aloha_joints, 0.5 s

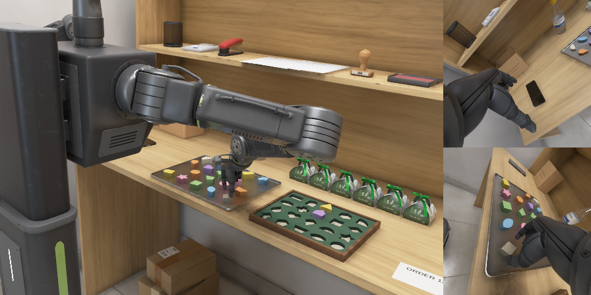R joints 76 62 -107 126 55 -35 18, 392 -134 43, -1 0 -100, 52 85 0, 25, tips 12 14 104, 13 66 106, 5 37 62, -8 34 55, -18 32 50. L joints -57 71 82 131 84 -81 23, 361 414 281, 0 0 -100, -100 0 0, 81, tips 13 10 103, 18 -89 104, 3 -90 105, -11 -90 102, -24 -88 86. Torso joints 665. Base. Camera -454 -818 552, 72 61 -33, 66 -75 5
[-0.989, 1.242, 1.437, 2.288, 1.459, -1.412, 0.396, 1.00, 0.013, 0.010, 0.103, 0.018, -0.089, 0.104, 0.003, -0.090, 0.105, -0.011, -0.090, 0.102, -0.024, -0.088, 0.086, 1.324, 1.085, -1.865, 2.206, 0.963, -0.612, 0.312, 0.31, 0.012, 0.014, 0.104, 0.013, 0.066, 0.106, 0.005, 0.037, 0.062, -0.008, 0.034, 0.055, -0.018, 0.032, 0.050, 0.665, 0.000, 0.000, 0.000]

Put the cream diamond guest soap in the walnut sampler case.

[-0.989, 1.242, 1.437, 2.288, 1.459, -1.412, 0.396, 1.00, 0.013, 0.010, 0.103, 0.018, -0.089, 0.104, 0.003, -0.090, 0.105, -0.011, -0.090, 0.102, -0.024, -0.088, 0.086, 1.294, 1.071, -1.877, 2.176, 0.927, -0.584, 0.319, 0.21, 0.012, 0.019, 0.104, 0.013, 0.060, 0.105, 0.005, 0.037, 0.062, -0.008, 0.033, 0.055, -0.017, 0.032, 0.050, 0.665, 0.000, 0.000, 0.000]
